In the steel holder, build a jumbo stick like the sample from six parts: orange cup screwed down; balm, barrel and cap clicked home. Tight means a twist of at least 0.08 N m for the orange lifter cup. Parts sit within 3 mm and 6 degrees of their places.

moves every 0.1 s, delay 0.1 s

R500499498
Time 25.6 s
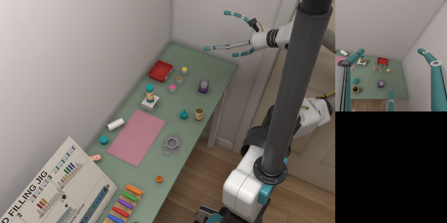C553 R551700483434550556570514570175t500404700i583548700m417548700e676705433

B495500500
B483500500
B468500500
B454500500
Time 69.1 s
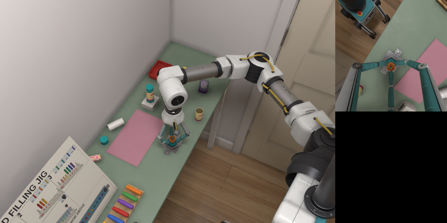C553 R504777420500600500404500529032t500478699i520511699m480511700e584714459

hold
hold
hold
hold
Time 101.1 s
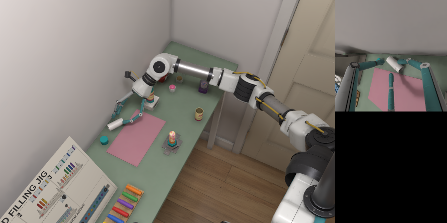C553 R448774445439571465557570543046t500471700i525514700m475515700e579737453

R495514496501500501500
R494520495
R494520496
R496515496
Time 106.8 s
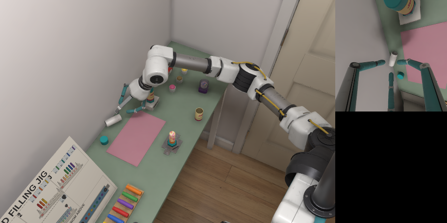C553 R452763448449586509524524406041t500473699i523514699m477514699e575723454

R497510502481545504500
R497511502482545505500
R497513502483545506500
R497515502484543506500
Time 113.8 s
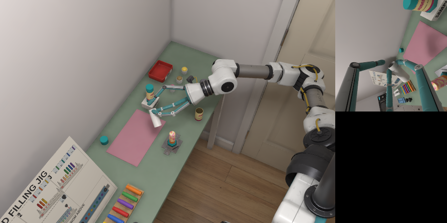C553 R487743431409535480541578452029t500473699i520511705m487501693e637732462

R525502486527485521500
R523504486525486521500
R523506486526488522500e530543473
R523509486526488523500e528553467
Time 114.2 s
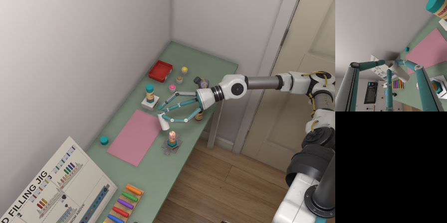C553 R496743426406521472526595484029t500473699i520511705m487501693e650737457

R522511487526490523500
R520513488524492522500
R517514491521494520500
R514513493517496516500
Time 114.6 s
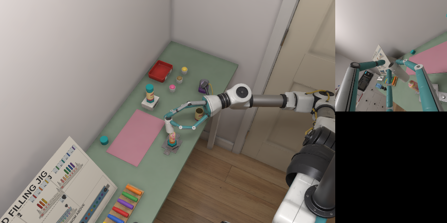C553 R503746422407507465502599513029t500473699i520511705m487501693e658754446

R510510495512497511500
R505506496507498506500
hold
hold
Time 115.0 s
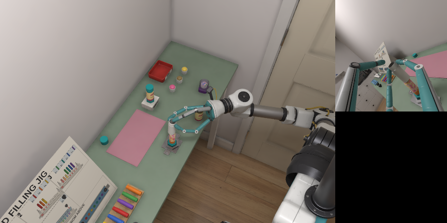C553 R506749421407500462489596526029t500473699i520511705m487501693e659768435

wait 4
R499498498
hold
hold
R500499498
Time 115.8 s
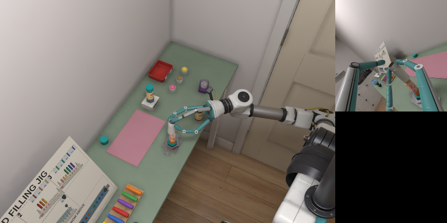C553 R506749420407500462489596526029t500473699i520511705m487501693e659769435

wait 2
R501498496501500498500
R501498494502500496500
R501498494
hold
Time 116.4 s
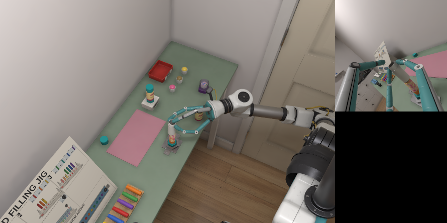C553 R506749420407502462491596527029t500473699i520511705m487501693e660767436

R500499497501500499500
hold
hold
hold
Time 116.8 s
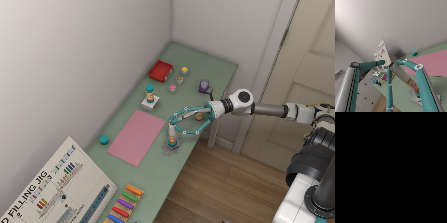C553 R506749419407504462493596528029t500473699i520511705m487501693e660764438

R500499499
R500500500
R501502500
R501504499500500499500
R500505498
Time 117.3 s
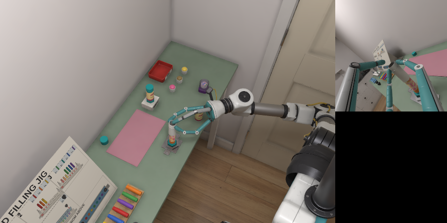C553 R506750419407504462493596528029t500473699i520511705m487501693e660764438

R500505498
R500505499
R500505499
R500504498
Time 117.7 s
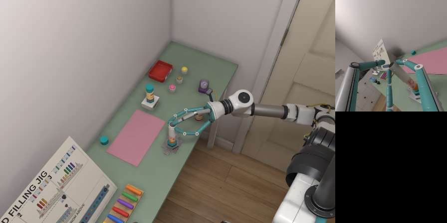C553 R506752419408505462494596528029t500473699i520511705m487501693e660765437

hold
R500501498
hold
hold
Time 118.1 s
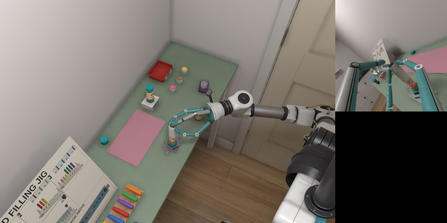C553 R506753419408505462494596528029t500473699i520511705m487501693e660766436

hold
R500504498
R500511498
R500519498
R500524499
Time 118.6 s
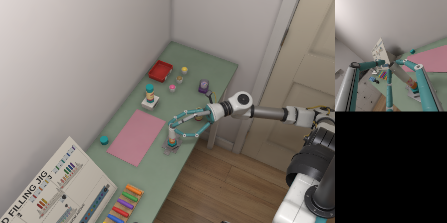C553 R506755419408505462494596528029t500473699i520511705m487501693e660767436

R500525499
R500525499
R500521499
R500516499
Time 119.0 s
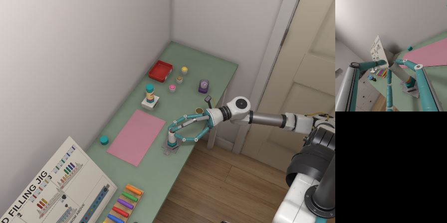C553 R506764419408505462494596528029t500473699i520511705m487501693e660772431

R500512498
R500512499
R500513499
R500514499
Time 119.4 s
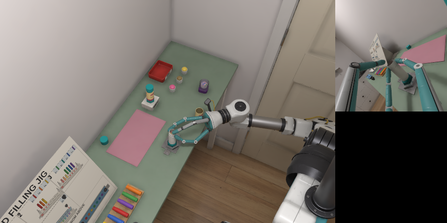C553 R506768419408504462493596528028t500473699i523506705m490496691e660775428

R500513499
R500512499
hold
hold
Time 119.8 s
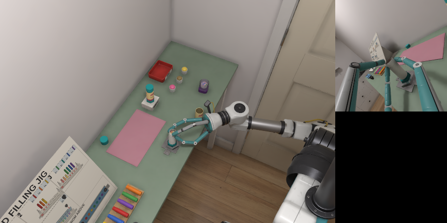C553 R506770419407504462492596528030t500473699i525502705m492491689e659777426

R500503500i482500496m490522507e502497502
R500500500i484499497m490522507e502495503
R500497500i486499497m490522507e503494505
R501493499t500504499i490499498m492519504
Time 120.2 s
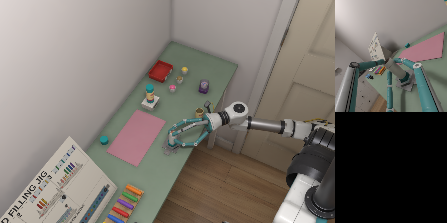C553 R506771419407504462493596528034t500471700i520502704m481507696e659777426

R501493498t500501500i491499498m499512503
Ri492498498m506501500
hold
hold
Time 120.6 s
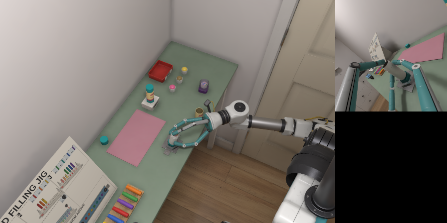C553 R506770419408505462494596528036t500473699i515502703m475518699e660775427

hold
hold
R500498499
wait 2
R500498499t500489500i512507500m490506500
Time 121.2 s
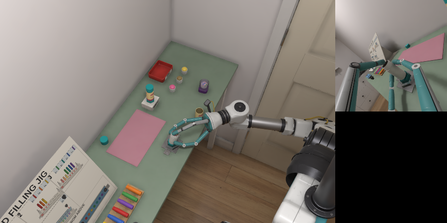C553 R506769419408505462494596528035t500473700i515501703m476516699e660775428

Ri511507500m487508500
Ri511507500m486508500
Ri508508498m497500500
Ri506509498m503496501
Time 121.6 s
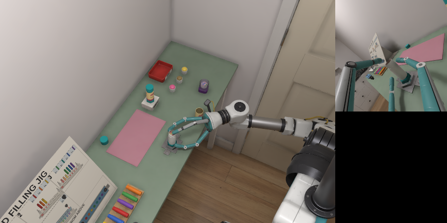C553 R506769419408505462494596528061t500462700i527509703m463524699e660775428

Ri505508498
Ri503505498
Rm501499500
hold
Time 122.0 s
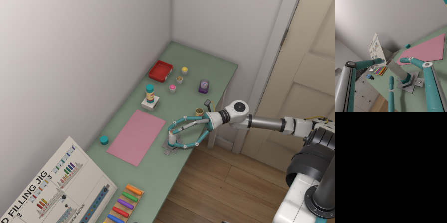C553 R506769419408505462494596528063t500462699i533518700m467520700e660775428

hold
R497498498501501494500t500505500i496498500m504497500
R495496497502503487500t500508499i490495498m510494498
R494494496502505482500t500501500i498499500m502499500
R495494496502505479500t500505499i494497499m506497499e495421560
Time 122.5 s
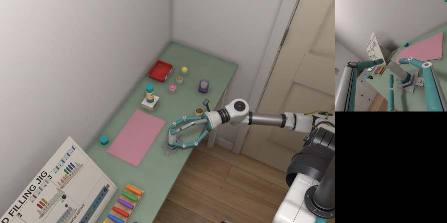C553 R505769419408512464502596529050t500468699i527515699m473515699e660771432

R496494496502506478500t500499501i502501501m498501501e488422554
R497493497503506477500e481433544
R497494499503506476500e477453532
R497494500503507474500e470473523
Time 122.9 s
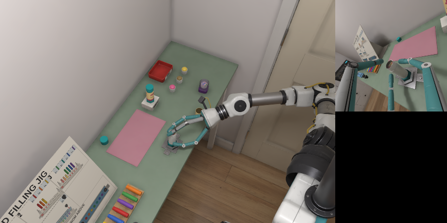C553 R504769418411535470526592531052t500467700i528516700m472516700e657746451

R496494501503508471500i501501500e460488519
R496494500503509469500
R496494501503510468500
R497494501504510468500
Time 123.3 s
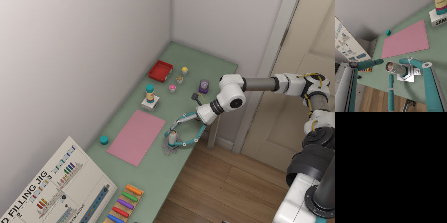C553 R503770419424561478555578530053t500467700i529517700m472516700e645740458

R497494500504509468500
R498494499504508470500
R498495499503507474500
R499496498503505479500
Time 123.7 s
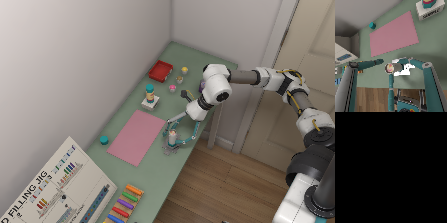C553 R504770420448584487580554525054t500467700i529517700m472516700e621739461

R500497498502504484500e466485502
R500498498502502490500
R501498499501501494500
hold
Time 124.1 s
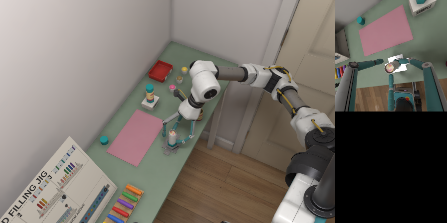C553 R504770420462592491589539523054t500467700i529517700m472516700e607735462

hold
hold
Rt500504500i497498500m503498500
R501498499t500506500i496497500m505497500
Rt500506500i496497500
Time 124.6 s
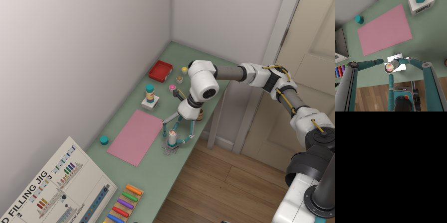C553 R505770420464593491590537523052t500468700i528516700m472516700e606734462

Rt500506500i496498500m505498500
Rt500506500i495498500m505498500
Rt500506500i495498500m504497500
Rt500506500i496497500m504497500
